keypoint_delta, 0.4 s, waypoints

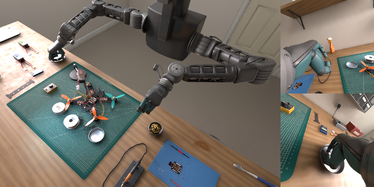R -525 716 832, -11 99 -7, -86 -13 -50, 0, tips 18 36 105, 19 56 107, 6 43 65, -10 41 57. L 21 553 352, -56 77 -29, 29 52 80, 7, tips 18 -31 106, 18 -63 108, 6 -44 74, -10 -40 66. Base. Camera 1596, 4 78 62, 100 -5 0

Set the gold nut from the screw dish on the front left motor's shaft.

R500493500t500503499i500495498m500501499r500501499 L500500500499498497501503504t500501500i500500500m500500499r500500500
